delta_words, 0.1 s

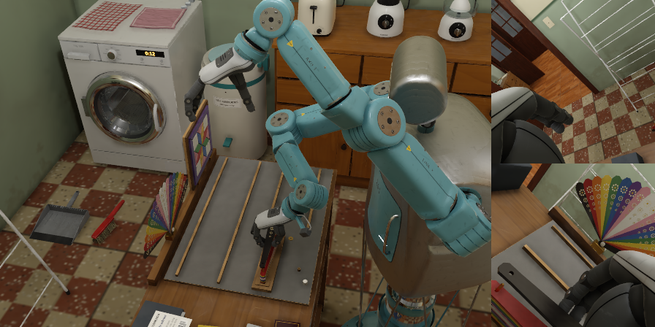R 18 1125 1019, -3 100 4, -98 -4 21, 18, tips 15 30 124, 23 63 125, 7 63 125. L -72 589 892, 0 100 0, 99 0 12, 96, tips 15 12 123, 21 -106 124, 4 -106 125. Base. Camera 1225, -3 63 77, 100 4 0

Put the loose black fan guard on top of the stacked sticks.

R right 2 down 9 away 1 tipaway 0 close 15t501506499i500497499m500497499 L right 0 B500500500
